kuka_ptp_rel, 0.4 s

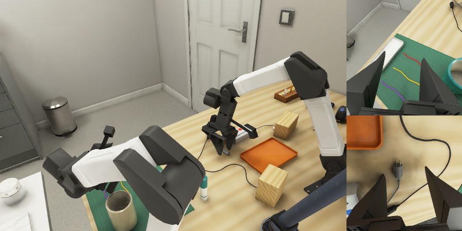R joints 28 27 95 51 71 5, 354 -78 25, -5 34 -94, -41 85 32, 75. L joints -35 -16 137 29 33 96, 368 313 177, 71 -53 -46, -70 -57 -43, 68. Camera -211 353 644, 78 -31 -54, -41 -91 -8

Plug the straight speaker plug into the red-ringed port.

R: PTP_REL {A1 -0.24, A2 0.10, A3 -1.87, A4 3.16, A5 1.08, A6 0.88}
R: GRIP(75.0)
L: PTP_REL {A1 2.66, A2 2.45, A3 -3.04, A4 1.70, A5 1.45, A6 -1.15}
